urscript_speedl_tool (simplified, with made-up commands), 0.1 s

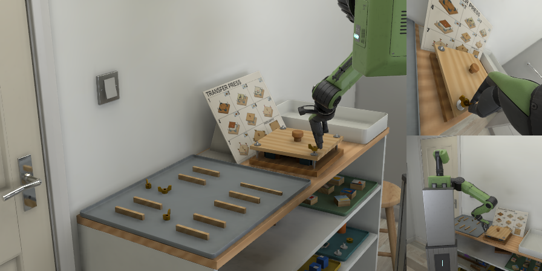R 362 658 1880, 14 99 3, -8 -2 100, 0, tips 15 40 124, 16 55 126, 6 44 67, -10 41 59. Base. Camera 766, -1 31 95, 100 2 0

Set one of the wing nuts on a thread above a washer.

speedl(in_tool([0.005, -0.004, 0.002, 0.00, 0.00, 0.00]), a=5)
rq_move(255)
set_thumb([0.000, 0.000, 0.000])
set_index([0.000, 0.000, 0.000])
set_middle([0.000, 0.000, 0.000])
set_ring([0.000, 0.000, 0.000])
set_base([0.000, 0.000, 0.00])
